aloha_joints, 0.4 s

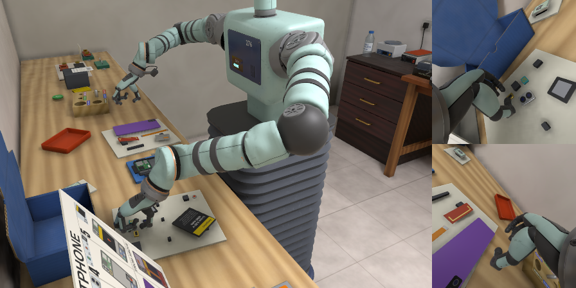R joints 7 79 -15 134 66 -77 76, 388 -330 100, -1 0 -100, 100 0 -1, 25, tips 13 13 91, 14 64 92, 5 37 62. L joints 62 66 -80 102 53 -51 79, 524 253 17, 0 0 -100, -99 14 0, 9, tips 15 -24 90, 15 -54 92, 5 -37 63. Torso joints 289. Base. Camera 625 878 585, -39 -78 -49, -89 45 -1
[1.078, 1.150, -1.394, 1.779, 0.932, -0.898, 1.383, 0.11, 0.015, -0.024, 0.090, 0.015, -0.054, 0.092, 0.005, -0.037, 0.063, 0.124, 1.384, -0.258, 2.333, 1.150, -1.340, 1.328, 0.30, 0.013, 0.013, 0.091, 0.014, 0.064, 0.092, 0.005, 0.037, 0.062, 0.289, 0.000, 0.000, 0.000]

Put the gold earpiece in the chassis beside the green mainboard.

[1.047, 1.125, -1.392, 1.750, 0.889, -0.878, 1.387, 0.11, 0.015, -0.024, 0.090, 0.015, -0.054, 0.091, 0.005, -0.037, 0.062, 0.125, 1.383, -0.259, 2.333, 1.151, -1.341, 1.328, 0.31, 0.013, 0.013, 0.091, 0.013, 0.065, 0.092, 0.006, 0.037, 0.062, 0.289, 0.000, 0.000, 0.000]
